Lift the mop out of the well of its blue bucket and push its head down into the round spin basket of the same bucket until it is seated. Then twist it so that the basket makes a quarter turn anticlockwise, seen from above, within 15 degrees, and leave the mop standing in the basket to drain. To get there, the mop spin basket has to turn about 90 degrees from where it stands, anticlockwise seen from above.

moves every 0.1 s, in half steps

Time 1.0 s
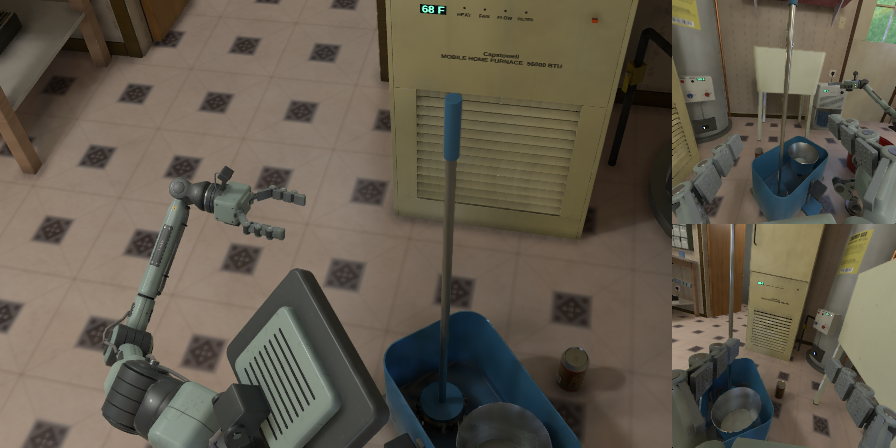C550 R588806375505507600600502495116e515846296 L455801506595507470473472408116e368834453

hold
L511506491503498503500
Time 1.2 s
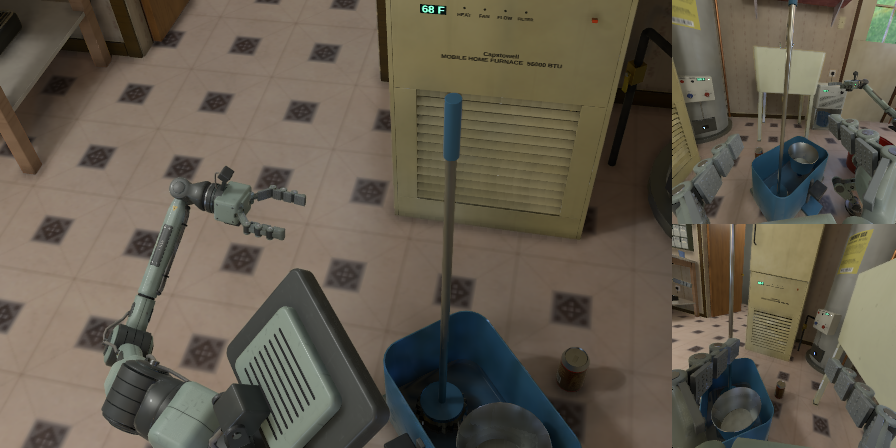C550 R588806375505507600600502495116e515846296 L455801506595507471474472408116e369834453

R500500500 L529512478506494508500
L550522465509490514500
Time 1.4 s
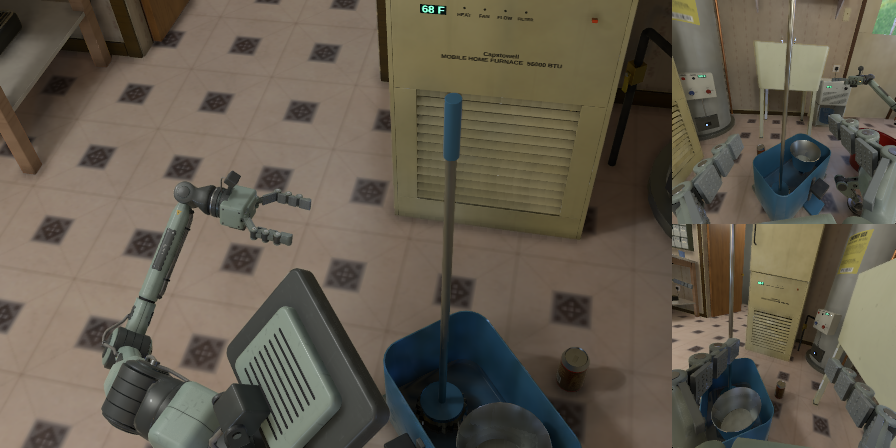C550 R588806375505507600600502495116e515846296 L460803503596512474478474406116e368835452

L569530455510488518500
L579532451513486521500
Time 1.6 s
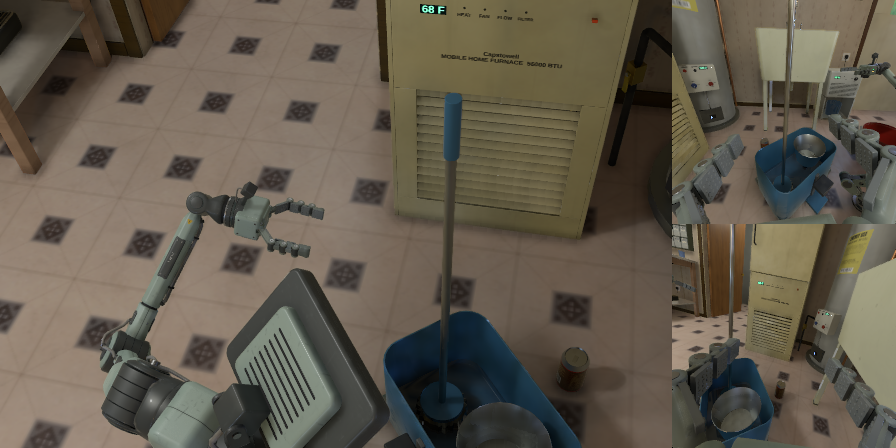C550 R588806375505507600600502495116e515846296 L468807498596521479484476404116e367836450

L580532449513486521500e503506494
L581532451513486521500e513506501
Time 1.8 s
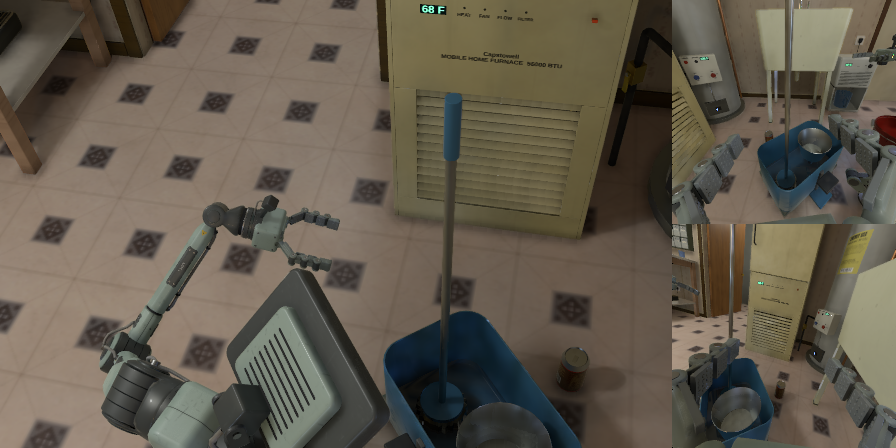C550 R588805375505507600600502495116e515846296 L477810492595529486491480402116e367836449

L583532452513486521500e520502511
L583530455514484522500e531498519
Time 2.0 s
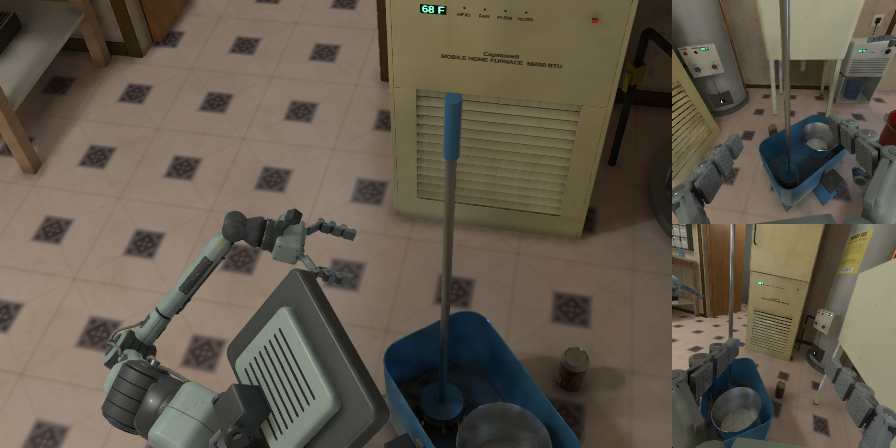C550 R588806375505507600600502495116e515847296 L484813488593536491496484401116e369836450

L586530458514484522500e550500523
L590526462513486521500e570500529
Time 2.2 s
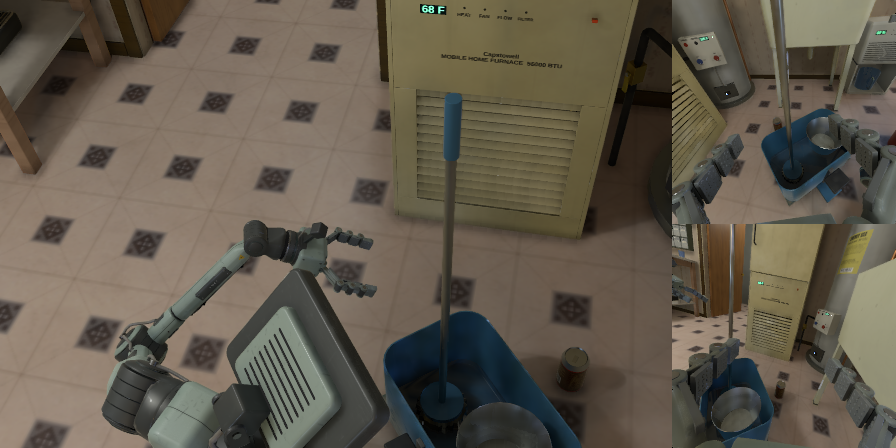C550 R588805375505507600600502495116e515846296 L496817482589546500505491401116e374837453

L593524468513486521500e588500530
L582516479512486520500
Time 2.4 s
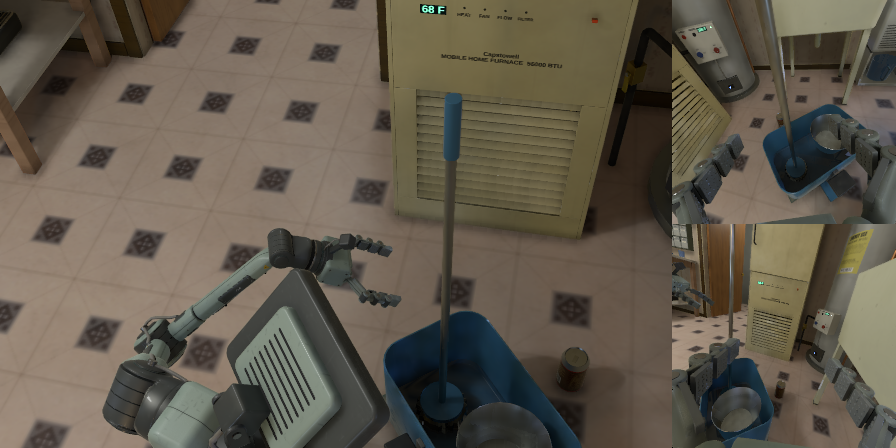C550 R588806375505507600600502495116e515846296 L506820479585552507511496401116e384837456

L564508492509490514500
L540504499504494510500
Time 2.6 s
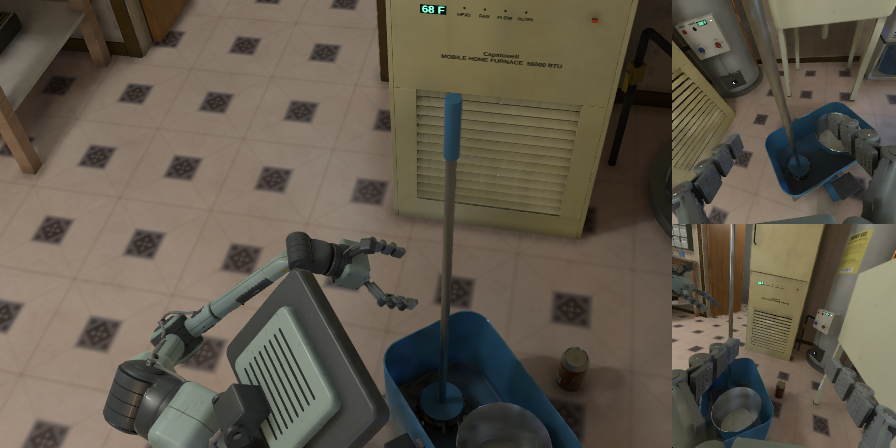C550 R588806375505507600600502495116e515846296 L512820479582556511514499401116e392836459

L516502501
hold
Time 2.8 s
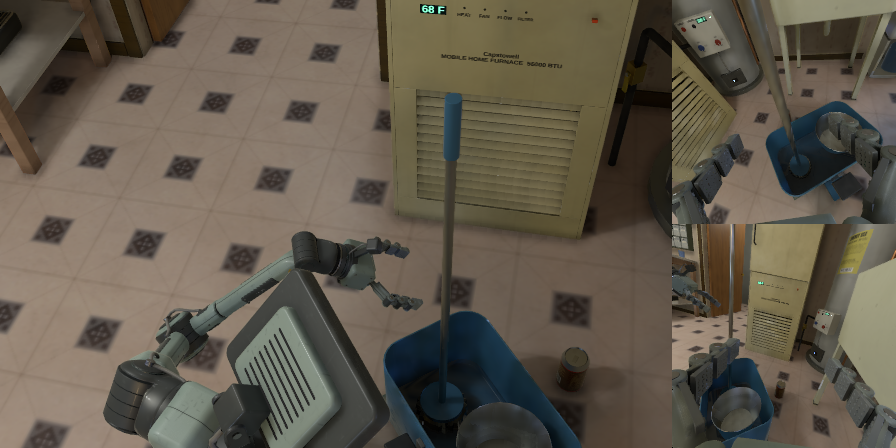C550 R588806375505507600600502495116e515846296 L513820479581557512515500401116e395835459

hold
L504500501501500499460
L526500505500500500460
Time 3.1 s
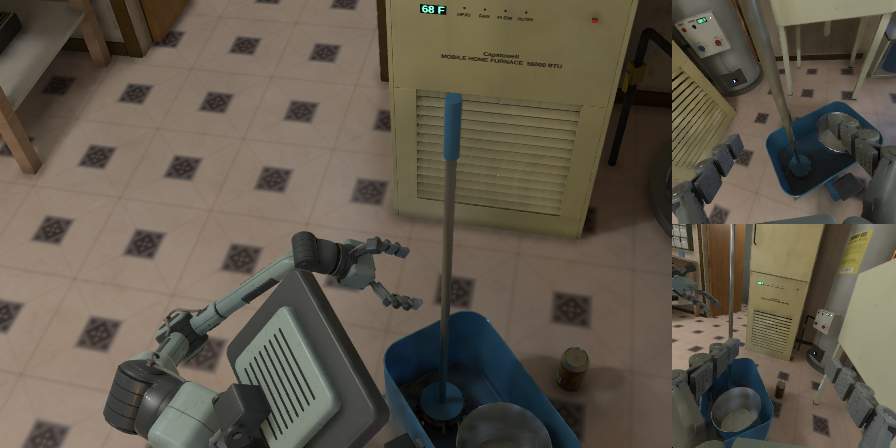C550 R588806375505507600600502495116e515846296 L513820479581557512515500401116e395835459

L551502508500500500460
L568500510
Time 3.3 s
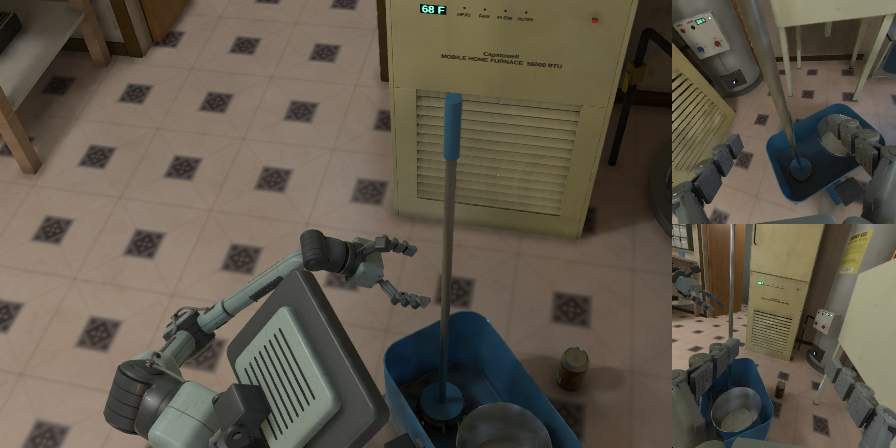C550 R588806375505507600600502495116e515846296 L518821480581557512515500401116e400835460

L569498512
L555500509500500500460
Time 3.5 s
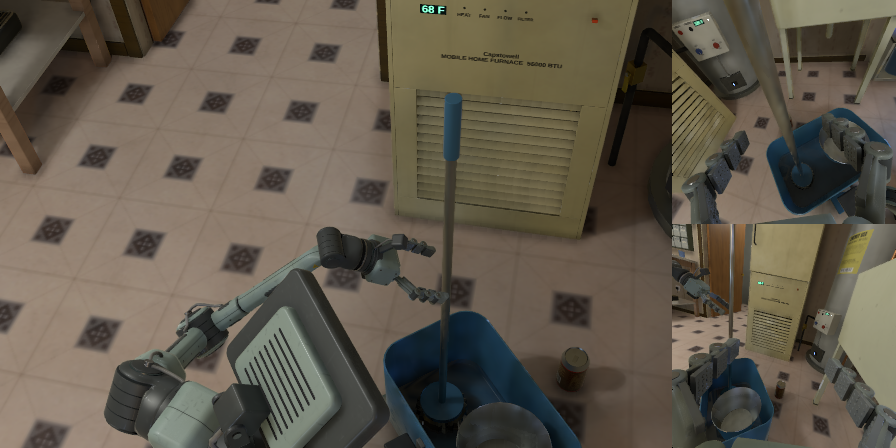C550 R588806375505507600600502495116e515846296 L526821481581557512515500401097e407833461

L537500505500500500460
L520498503501500499460
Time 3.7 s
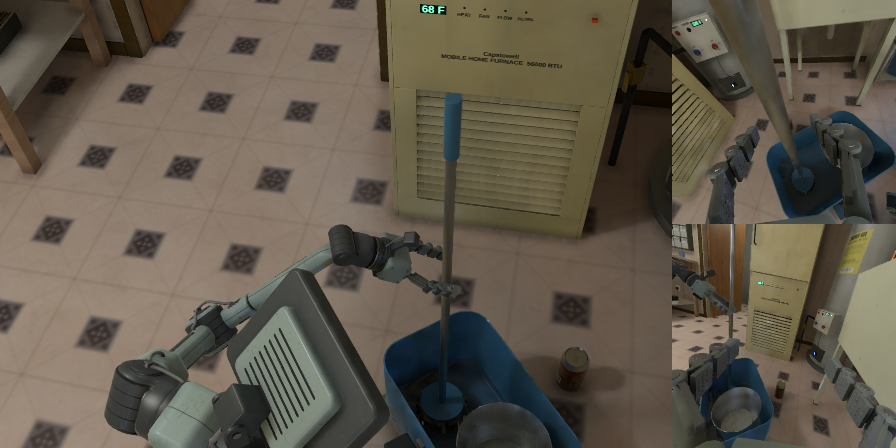C550 R588806375505507600600502495116e515846296 L531821482581557512514500401076e411832461

L506498500501500499460
L500500500500500500460
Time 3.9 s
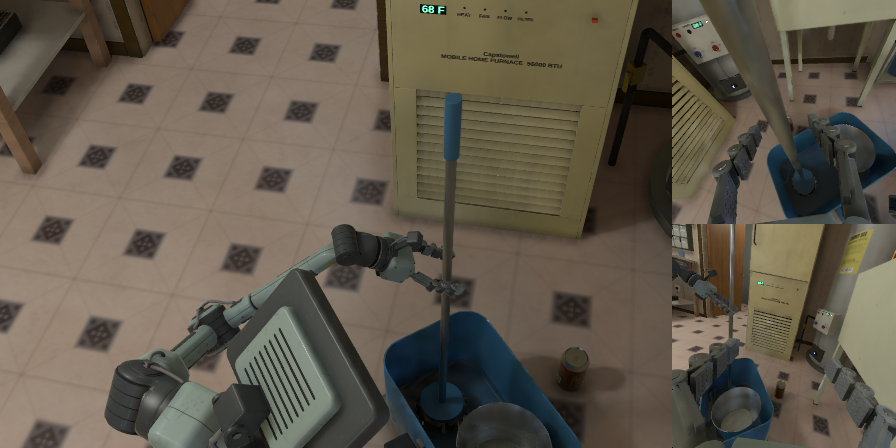C550 R588806375505507600600502495116e515846296 L531820482582557512514500401065e412832461

L500502500500500500460
L500500500500500500460
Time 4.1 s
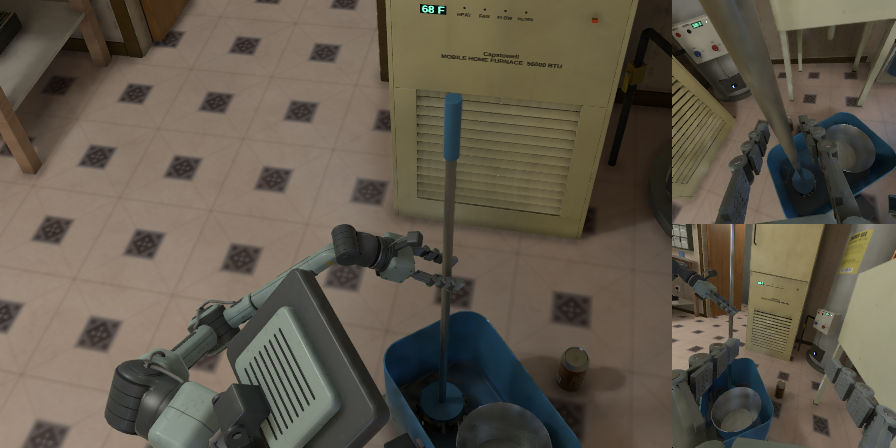C550 R588806375505507600600502495116e515846296 L531820482581557512514500401039e412832461

L500500500500500500461
hold
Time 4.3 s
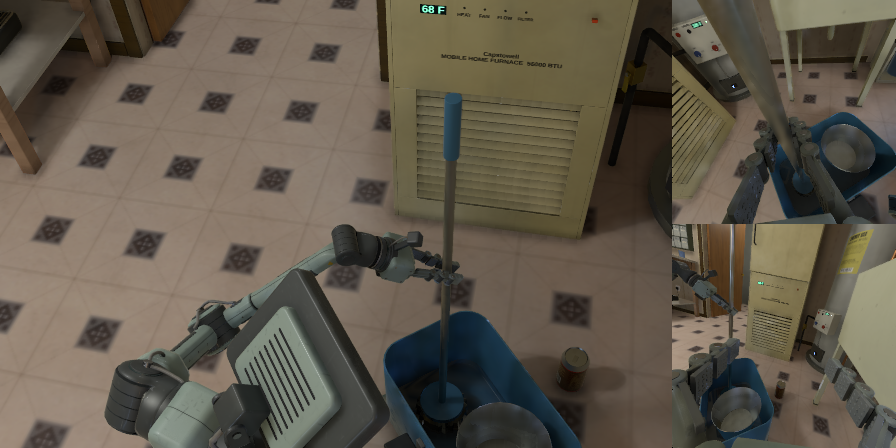C550 R588806375505507600600502495116e515846296 L531820482581557512514500401017e412832461

hold
L500482500
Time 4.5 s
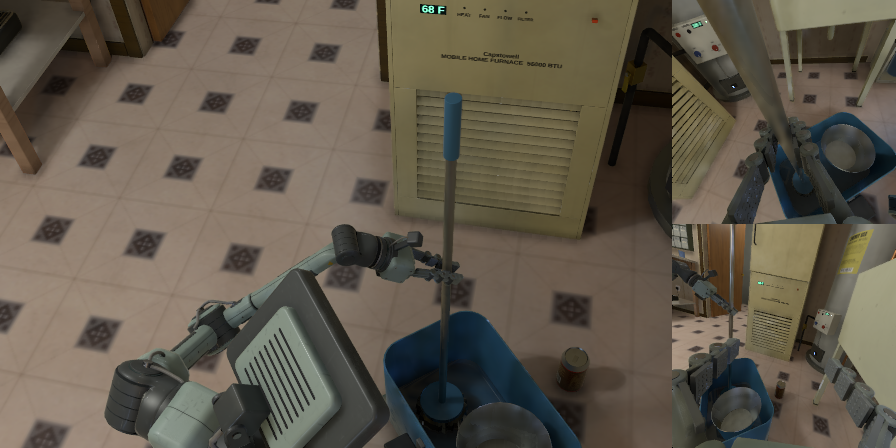C550 R588806375505507600600502495116e515846296 L531820482581557512514500401017e412832461

L500460500
L500432500
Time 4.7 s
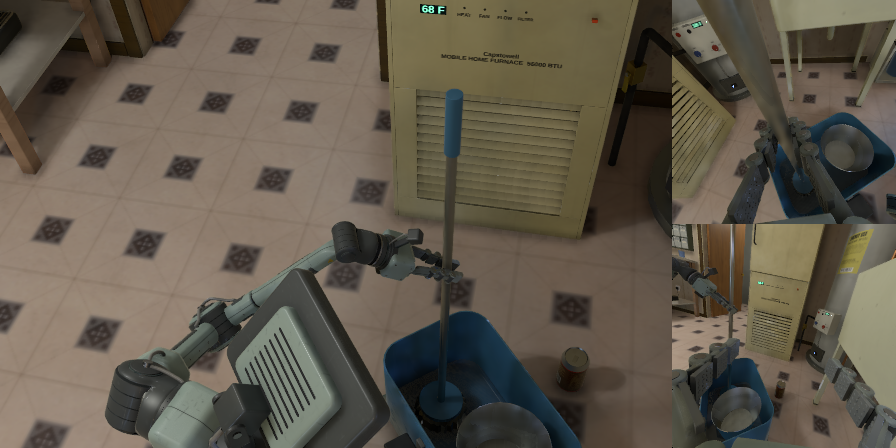C550 R588806375505507600600502495116e515846296 L531817482581558512514500401017e413830463

L500414500
L499394499e534454525
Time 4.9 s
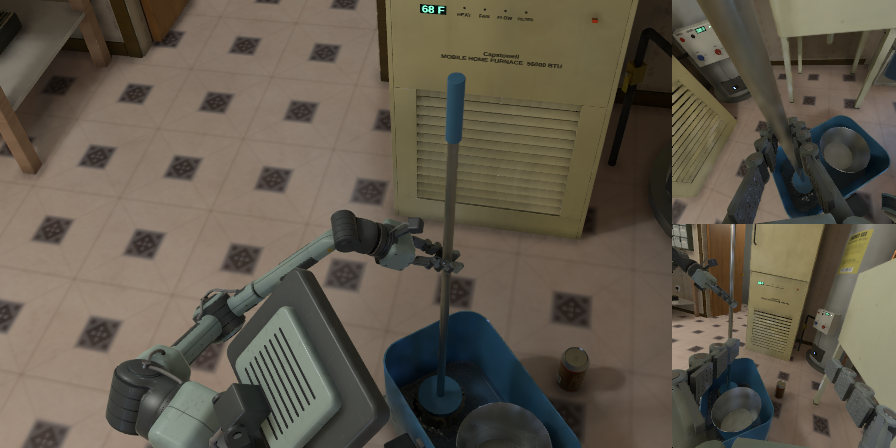C550 R588806375505507600600502495116e515846296 L531809482581558512514500401017e416826466

L497388500
L499388499500506497500
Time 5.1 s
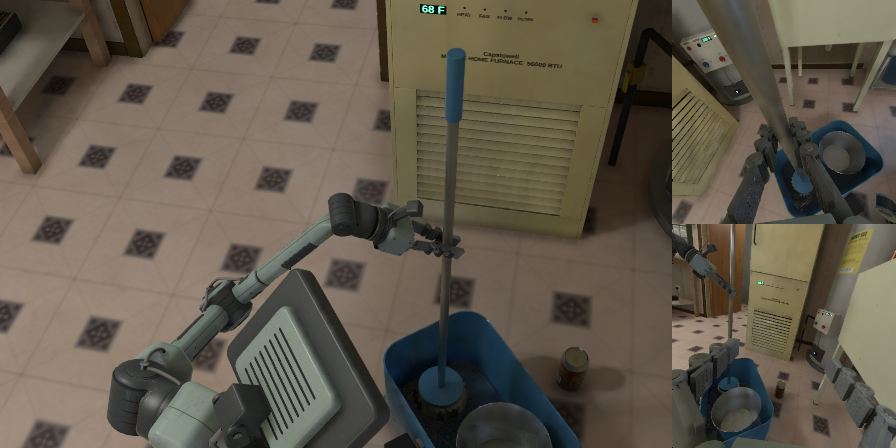C550 R588806375505507600600502495116e515847296 L531797482581558511514500401017e420820468

L500390500500512497500
L500390500503522497500
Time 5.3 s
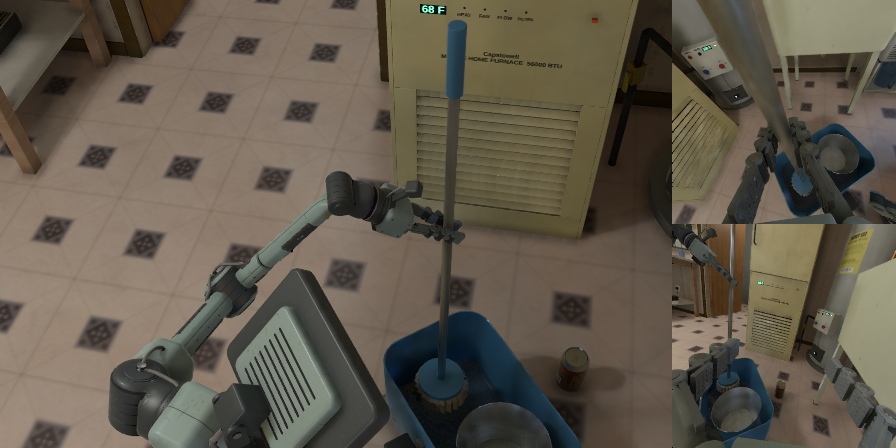C550 R588806375505507600600502495116e515847296 L531785482581558507510499400017e424811472

L500390497503530497500e533428518
L504392490503534497500
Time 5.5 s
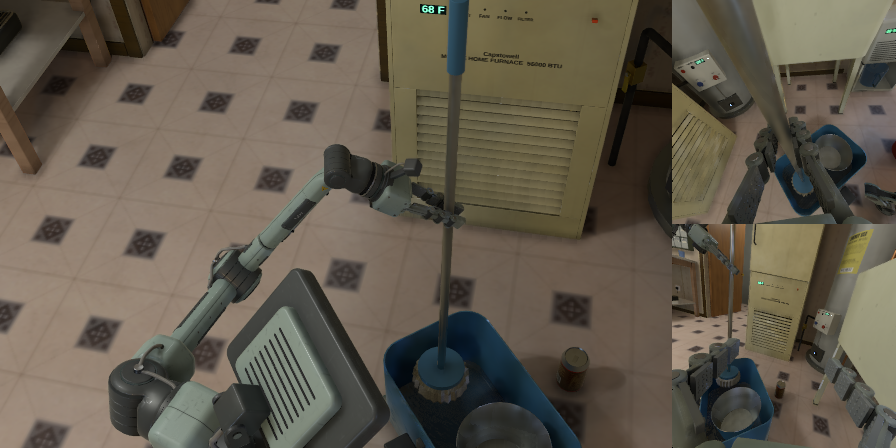C550 R588806375505507600600502495116e515846296 L531773482582558498498500400017e428803474

L510394479500534497500
L521406459500532497500
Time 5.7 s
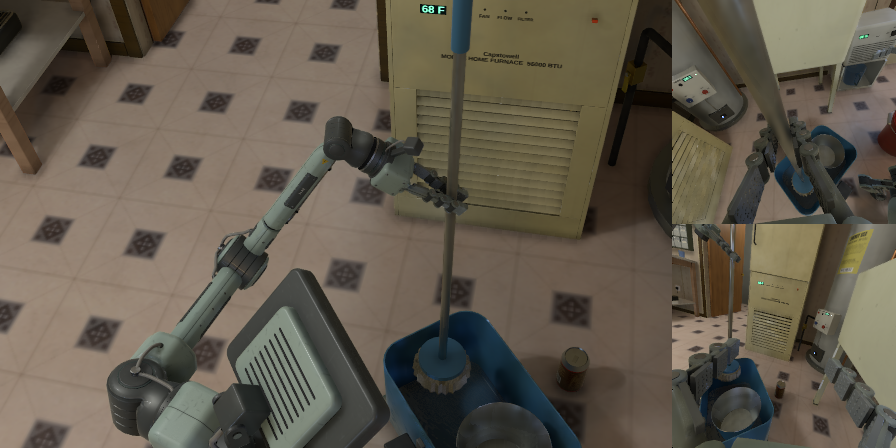C550 R588806375505507600600502495116e515846296 L532762479580558487484500401017e432793475

L532420439500534497500
L543444424500534497500
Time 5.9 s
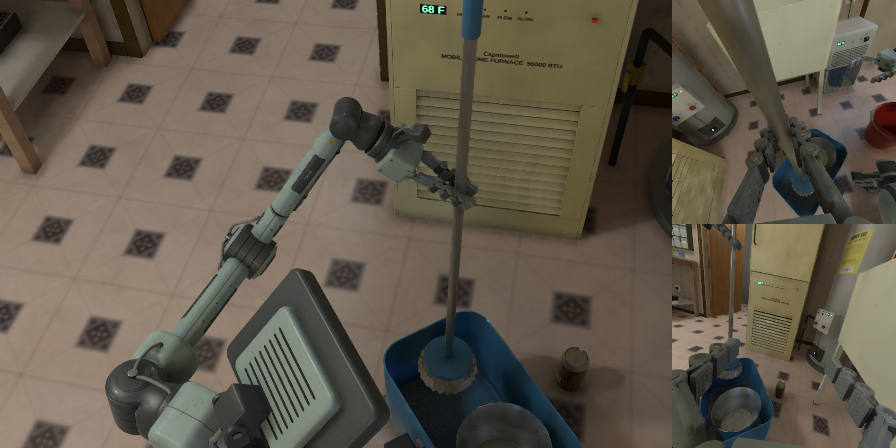C550 R588806375505507600600502495116e515846296 L535755475579558479474499403017e438785474

L548464416500534497500e560466469
L552480409500534497500e559478465
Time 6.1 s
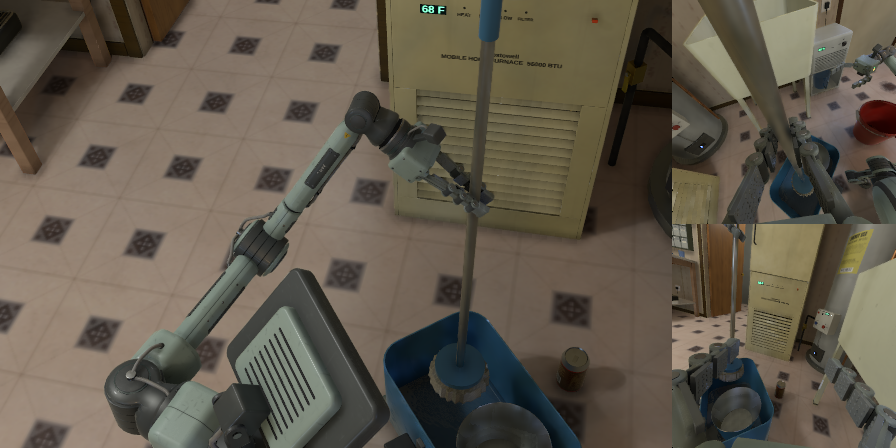C550 R588806375505507600600502495116e515846296 L540750466575558468461500408017e445780470

Re499502499 L551492407500534497500e557484464
L550502409500532500500
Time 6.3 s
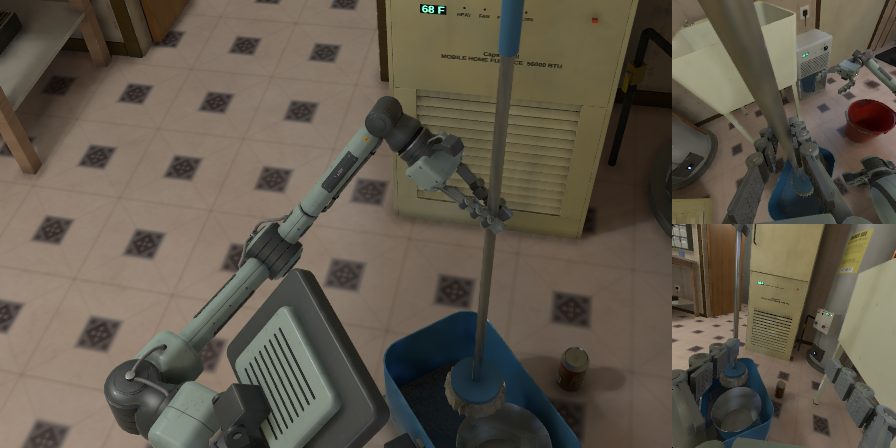C550 R588806375505507600600502495116e515846295 L547748453570556456447500415017e451779466

L548506410500532500500e548476465
Re499500499 L541510420500530500500e534474471
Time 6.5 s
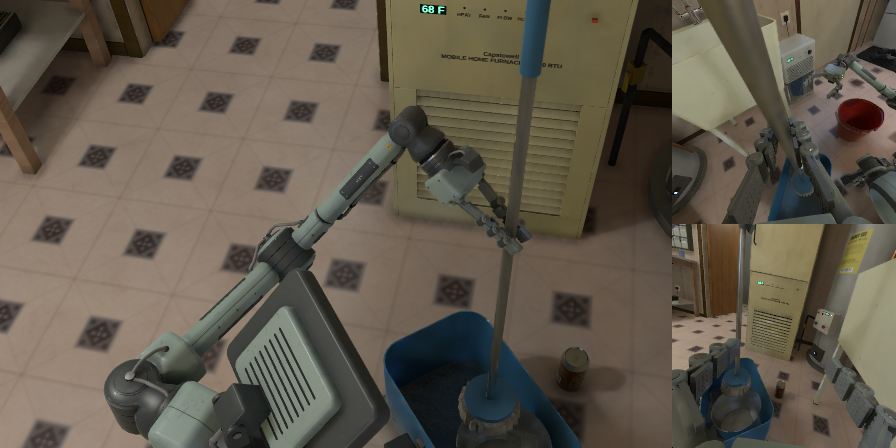C550 R588806375505507600600502495116e515846295 L553749443564556447436500423017e457777462

L536512434500526500500e525472477
L526514453501518501500e515476484
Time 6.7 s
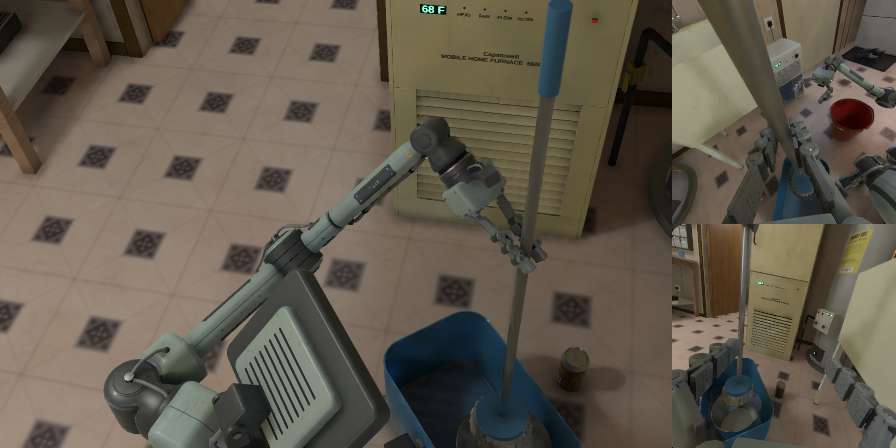C550 R588806375505507600600502495116e515846295 L557751435558556441428500430017e460774459

L517510469501512501500e511482489
L505504486
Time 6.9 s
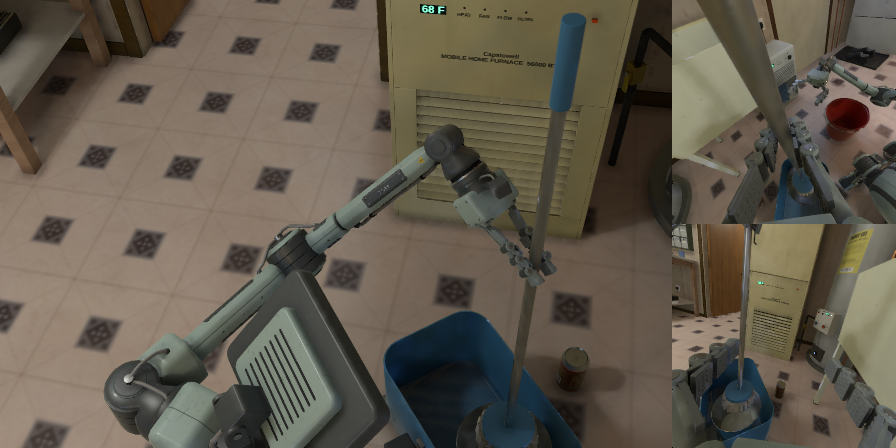C550 R588806375505507600600502495116e515847295 L559753431555556438425500434017e461773458

hold
hold
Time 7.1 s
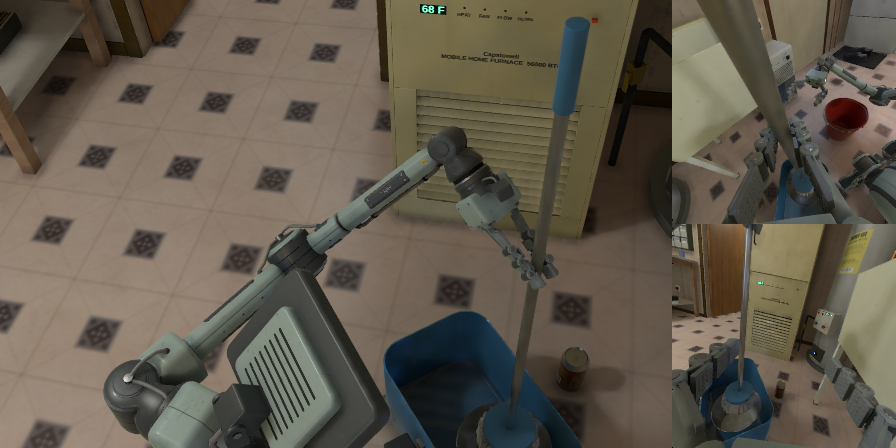C550 R588806375505507600600502495116e515846295 L560753430554557438425500434017e461772458

hold
hold
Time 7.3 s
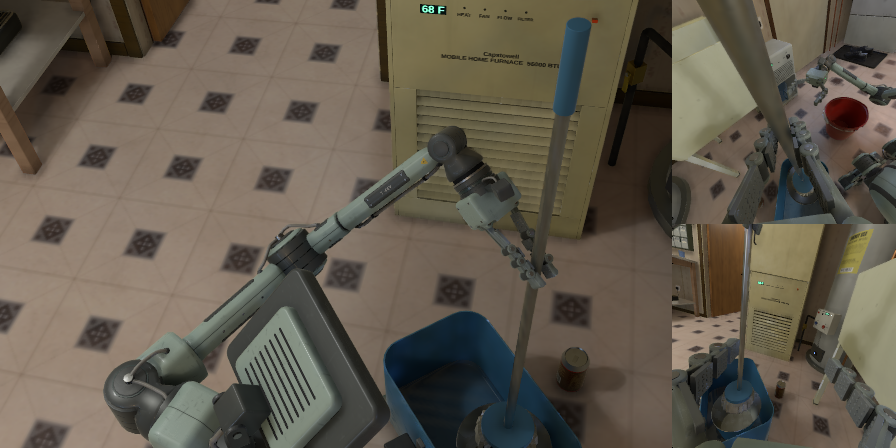C550 R588806375505507600600502495116e515846295 L559753431554557438425500434017e461772458

hold
hold
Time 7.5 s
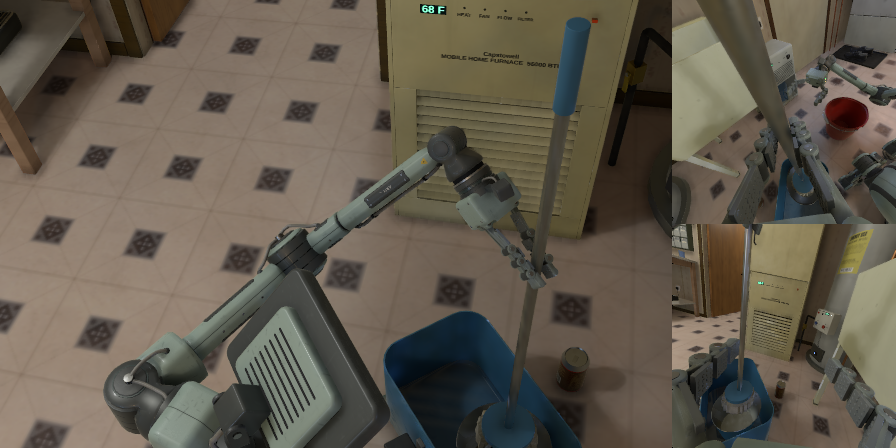C550 R588806375505507600600502495116e515846295 L560753431554557438425500434017e461772458

hold
hold
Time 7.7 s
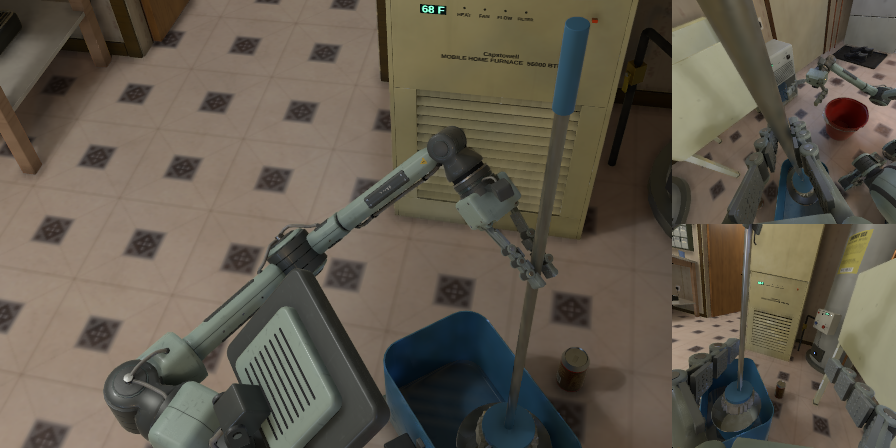C550 R588806375505507600600502495116e515846295 L559753431554557438425500434017e461772458

hold
hold
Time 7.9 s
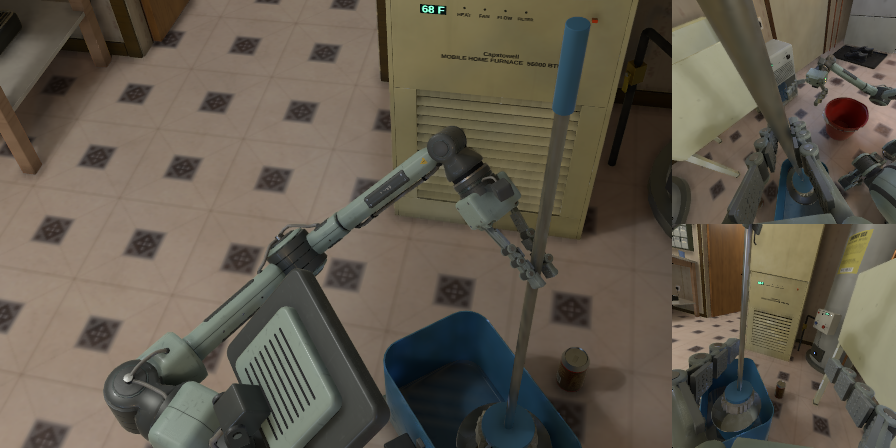C550 R588806375505507600600502495116e515846295 L559753431554557438425500434017e461772458

hold
hold
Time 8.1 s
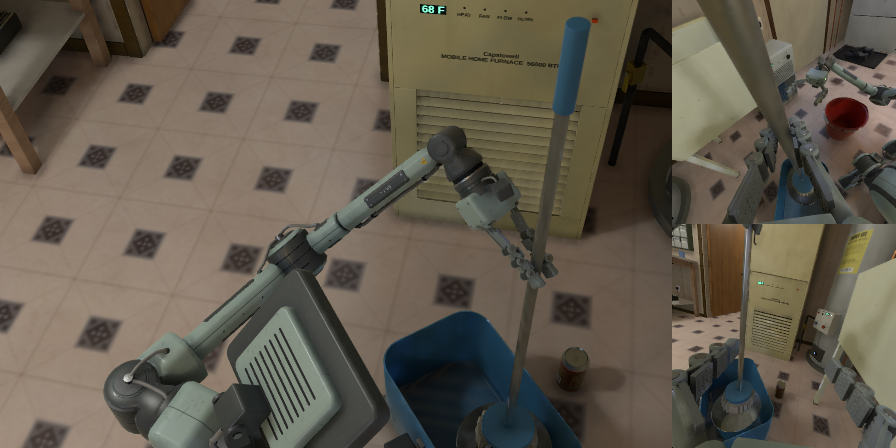C550 R588806375505507600600502495116e515846295 L559753431554557438425500434017e461772458

hold
hold
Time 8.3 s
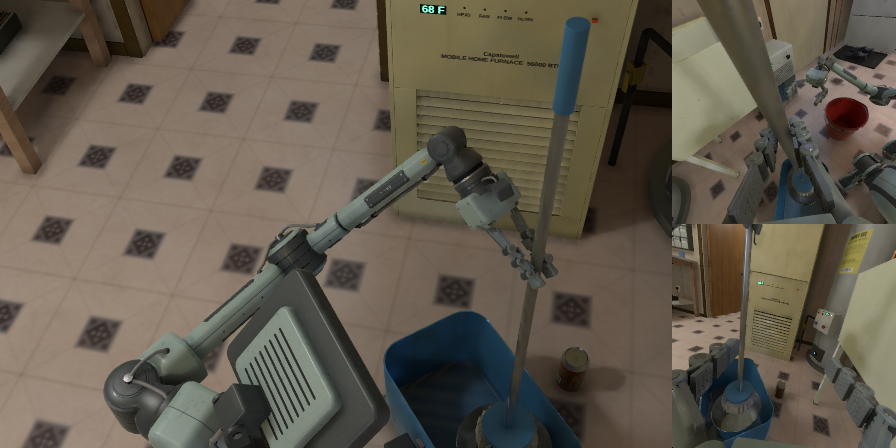C550 R588806375505507600600502495116e515846295 L559753431554557438425500434017e461772458

hold
hold
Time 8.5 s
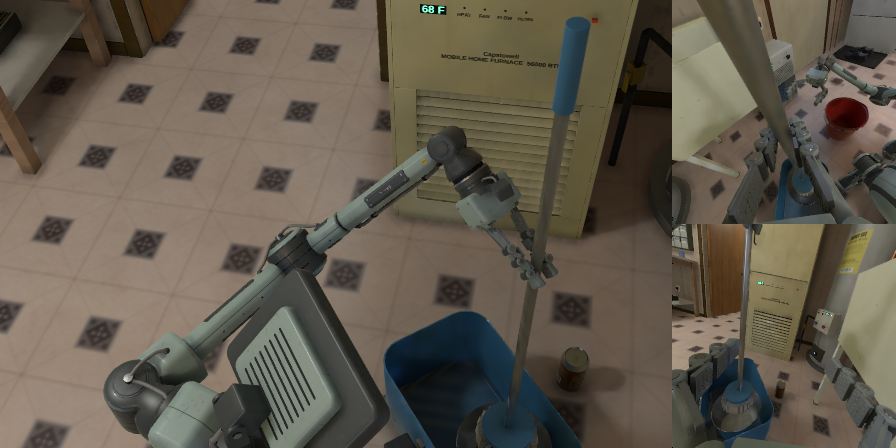C550 R588806375505507600600502495116e515846295 L559753431554557438425500434017e461772458

hold
hold
